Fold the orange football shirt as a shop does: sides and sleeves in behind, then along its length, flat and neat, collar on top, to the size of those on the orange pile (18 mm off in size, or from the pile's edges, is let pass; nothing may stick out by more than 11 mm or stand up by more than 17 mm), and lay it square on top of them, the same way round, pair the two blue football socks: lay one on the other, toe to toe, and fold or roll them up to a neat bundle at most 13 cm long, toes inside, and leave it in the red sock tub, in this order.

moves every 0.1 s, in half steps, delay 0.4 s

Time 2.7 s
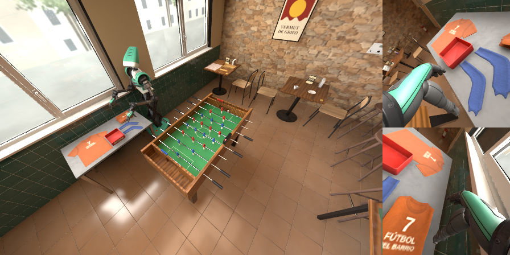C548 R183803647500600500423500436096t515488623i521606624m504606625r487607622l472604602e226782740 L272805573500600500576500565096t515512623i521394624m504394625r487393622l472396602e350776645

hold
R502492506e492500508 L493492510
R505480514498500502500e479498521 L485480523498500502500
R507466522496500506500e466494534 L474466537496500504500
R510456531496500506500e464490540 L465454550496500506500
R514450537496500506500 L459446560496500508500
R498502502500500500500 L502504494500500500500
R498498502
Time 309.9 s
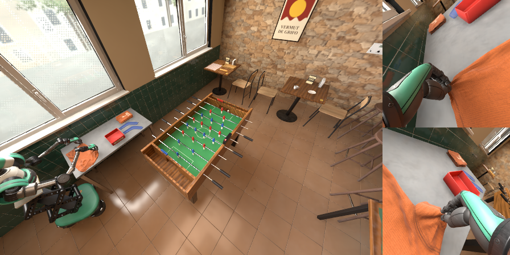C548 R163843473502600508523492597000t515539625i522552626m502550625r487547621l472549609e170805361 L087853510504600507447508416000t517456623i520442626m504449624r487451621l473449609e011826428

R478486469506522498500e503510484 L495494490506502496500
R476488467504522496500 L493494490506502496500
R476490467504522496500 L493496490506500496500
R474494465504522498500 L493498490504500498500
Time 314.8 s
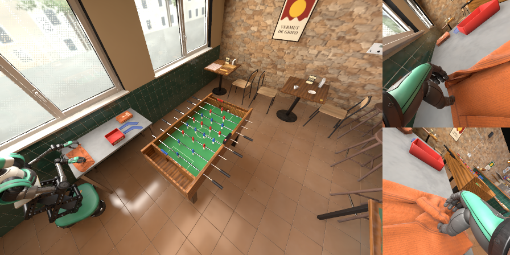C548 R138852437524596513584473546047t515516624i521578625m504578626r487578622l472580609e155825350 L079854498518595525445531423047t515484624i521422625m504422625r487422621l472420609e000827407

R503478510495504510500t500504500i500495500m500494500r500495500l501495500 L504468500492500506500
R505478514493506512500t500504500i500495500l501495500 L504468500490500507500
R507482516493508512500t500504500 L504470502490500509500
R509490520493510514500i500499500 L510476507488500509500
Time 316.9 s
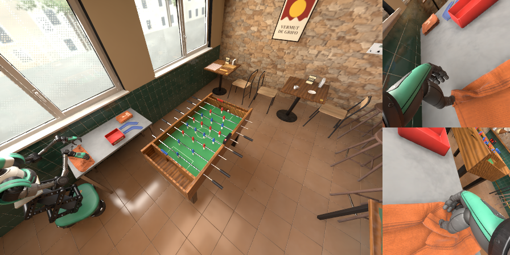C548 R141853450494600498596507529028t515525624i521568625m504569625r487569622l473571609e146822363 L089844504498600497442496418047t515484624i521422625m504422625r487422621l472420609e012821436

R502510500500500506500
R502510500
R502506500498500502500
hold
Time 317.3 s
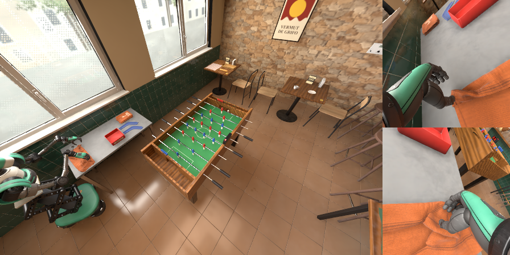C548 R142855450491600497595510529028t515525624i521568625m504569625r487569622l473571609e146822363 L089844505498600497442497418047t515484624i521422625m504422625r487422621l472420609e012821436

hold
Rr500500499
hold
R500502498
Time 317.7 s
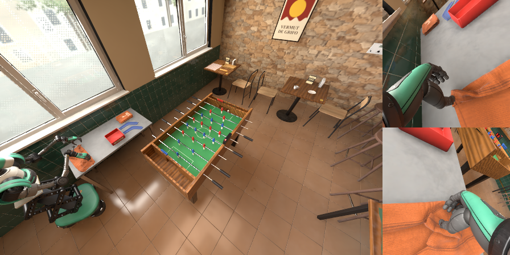C548 R142857450489599496595512528028t515525624i521568625m504568625r487569622l473571609e146822363 L089844504498600497442497418047t515484624i521422625m504422625r487422621l472420609e012821436

Rt499500500
R500502500
R500502500r500500501
R500502500
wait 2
R498502500t500496500i500504500m500505500r500505500l500504500
R496502498t500489500i500509500m500512500r500512500l500510500
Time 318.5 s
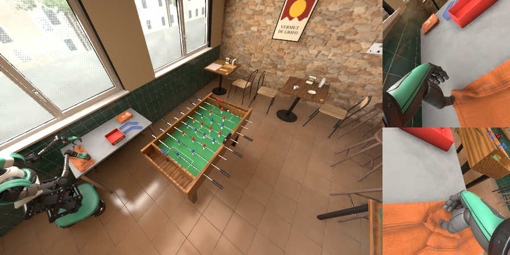C548 R142857450489599496595512528028t515525624i521568625m504568625r487569622l473571609e146822363 L089844504498600497442497418047t515484624i521422625m504422625r487422621l472420609e012821436

R494502498t500481499i500515500m500519499r501519499l500513500
R494502498t501475499i500521500m500525499r501524498l500516500
R494502498t501473498i500524499m501527498r501526497l500513498
R494504498t500485499i500520498m501523498r501521497
R494504498t500499500i500514497m501515498
R494502496t500506501i500507498m500507499r500505499
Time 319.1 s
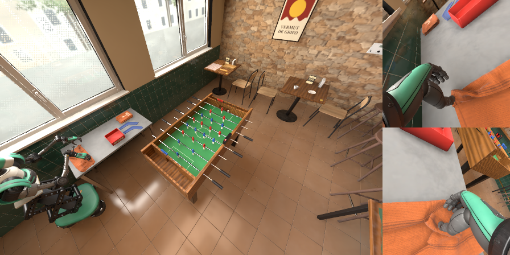C548 R141857450489599496595512528045t515517624i521576625m504577625r487578622l473580609e145822363 L089844504498600497442497418047t515484624i521422625m504422625r487422621l472420609e012821436

R494502496t500506501i500502500m500502501r499499501
R494502498i500496501m499498502r499496502
R492502498i500491502m499495502r499493503
R492504498i500491502m499492503r499491502
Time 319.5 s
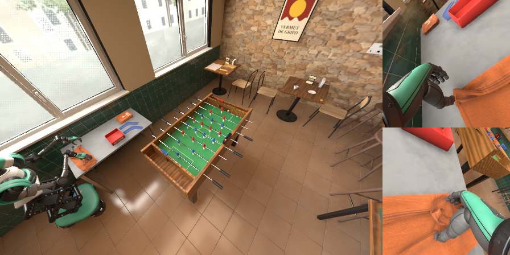C548 R139857449489599496595511529093t515496623i521602623m505605622r489606618l473592607e145823363 L089844504498600497442497418047t515484624i521422625m504422625r487422621l472420609e012821436

R492504498i500494501m500491502r500491502
R490502497i500496500m500491502r500492501
R490502497i500498500m500491502r500493501
R490504497m500493501r500494501
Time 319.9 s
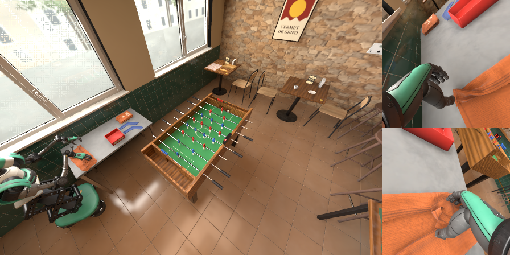C548 R138857449490599496595511528086t515500624i521598624m504604623r488603620l473593607e144823363 L089844504498600497442497418047t515484624i521422625m504422625r487422621l472420609e012821436

R492504498m500494501
hold
Rr500499500
hold
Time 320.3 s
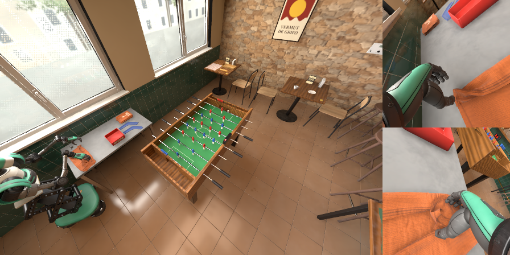C548 R137856448490599496595511528079t515500624i521593625m504595625r488594622l473593607e143823363 L089844504498600497442497418047t515484624i521422625m504422625r487422621l472420609e012821436

Rr500501500
hold
Rm500499500r500502500
R500494500t500507500i500493500m500494500r500495499l500489502
R498484498500498502500t500512500i500488500m500489499r500489499l500483502
R496472498502496502500t500513500i500487500m500488500r500489500l500484501
R498460498502492500500t500512500i500487500m500488500r500488500l500489500
R502454498502486498500t500511500i500488500m500488500r500488500l500496500
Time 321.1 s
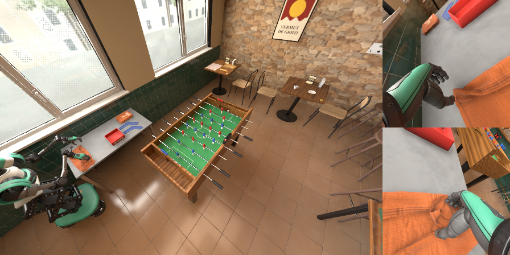C548 R136856448490599496595511528077t515500624i521593625m504592626r488592622l473592607e143823363 L089844504498600497442497418047t515484624i521422625m504422625r487422621l472420609e012821436

R508452496502480496500t500510500i500495500m500495500r500493500l500498500
R510458495502478494500t500504500i500495500m500495500r500495500
R510466495502480494500t500503500m500497500r500497500
R508478496502488496500t500504499m500498499r500498500
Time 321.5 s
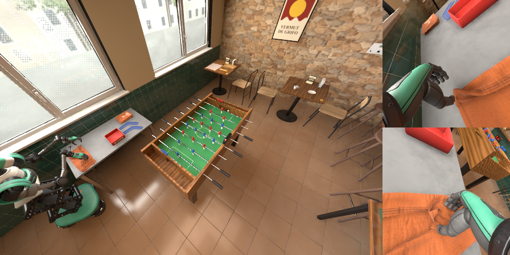C548 R136850448490599497594511533047t515515624i521577625m504578626r488578622l473574609e145822363 L089844505498600497442497418047t515484624i521422625m504422625r487422621l472420609e012821436

R504488498t501520495i500490498m500494498
R502498500500498500500t500501500i500499500m500499500
R500500500t501509498i500494499m500497500
Rt499491502i500505501m500502501
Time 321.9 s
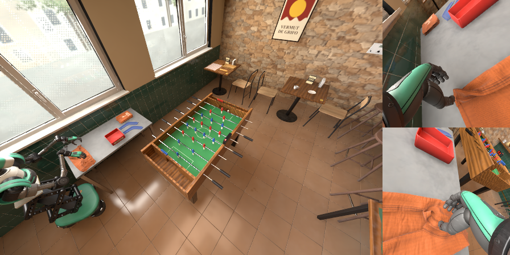C548 R138842447494600497588507546034t515522624i521571625m504571625r488571621l473573609e150821362 L089844505498600497442497418047t515484624i521422625m504422625r487422621l472420609e012821436

L502500502498500502500
L506504506494498504500
L508508508488498507500
L510510508483498511500
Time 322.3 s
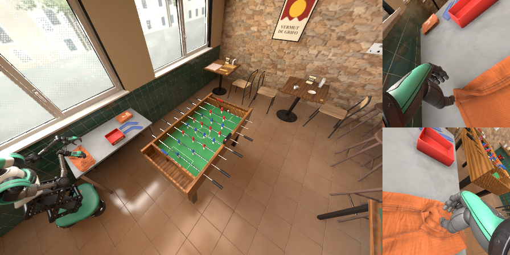C548 R138841447494600498588506548022t515530623i521566625m504568625r488571621l473573609e150821361 L089844505498600497442497418047t515484624i521422625m504422625r487422621l472420609e012821436

L510512507483498511500
L508514504483498511500
L502518500488500509500
L494522494494500506500
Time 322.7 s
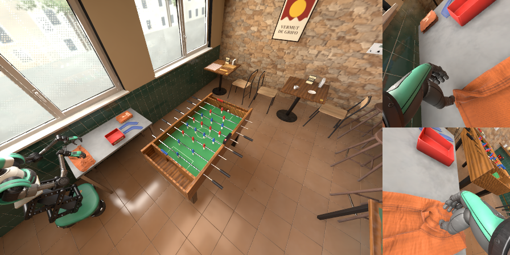C548 R138841447494600498588506548030t515525624i521570625m504569625r488571621l473573609e150821361 L090845506494599491443489418047t515484624i521422625m504422625r487422621l472420609e017820440

L489522487
L487512483
L485502481
L483498477
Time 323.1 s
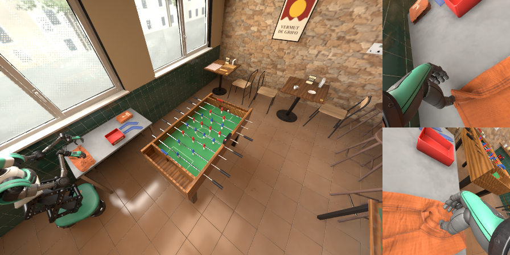C548 R138841447494600497588506548030t515524624i521570625m504569625r488571621l473573609e150821361 L091849506487597480445476420047t515484624i521422625m504422625r487422621l472420609e021819442

L481498475
L479498473
L479498473
L481496473
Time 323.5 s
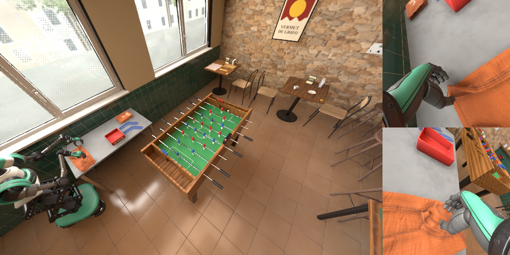C548 R138841447494600497588506548030t515524624i521570625m504569625r488571621l473573609e150821361 L088851502487597480445476420047t515484624i521422625m504422625r487422621l472420609e017820439

L483498473
L483502475
L483504477
L483504477
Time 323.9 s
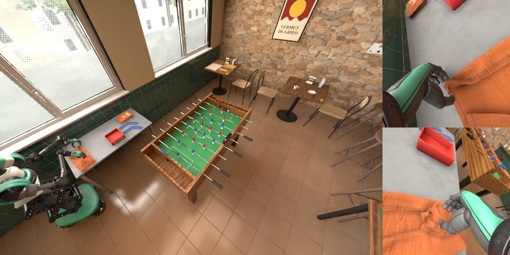C548 R138841447494600497588506548030t515524624i521570625m504569625r488571621l473573609e150821361 L084851497487597480445476420047t515484624i521422625m504422625r487422621l472420609e011821436

L485504479
L487504481
L489504483
L489506485
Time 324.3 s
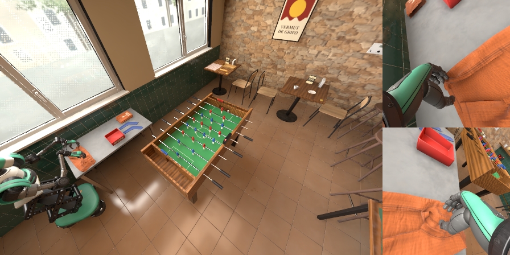C548 R138841447494600497588506548030t515524624i521570625m504569625r488571621l473573609e150821361 L080851491487597480445476420047t515484624i521422625m504422625r487422621l472420609e006821432

L491506488
L493506490
L494506492
hold
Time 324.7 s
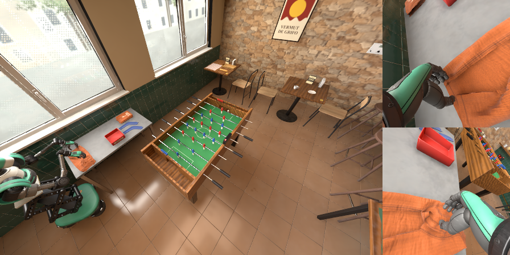C548 R138841447494600497588506548030t515524624i521570625m504569625r488571621l473573609e150821361 L077853487487597480446476420047t515484624i521422625m504422625r487422621l472420609e003821429

hold
hold
R500502504498504502500 L500498500500502500500
R500504508498508506500 L500494500
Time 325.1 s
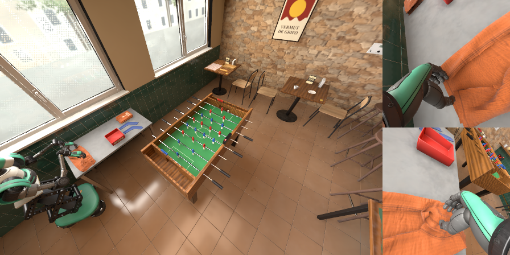C548 R138841447494600497588506548030t515524624i521570625m504569625r488571621l473573609e150821361 L076854486487597480446476420047t515484624i521422625m504422625r487422621l472420609e001822427

R499508510498510508500 L500492500
R497510512496510508500 L500492500
R499512512496512508500e495490516 L500492500
R499512512495514510500e499486516 L500490500502500500500
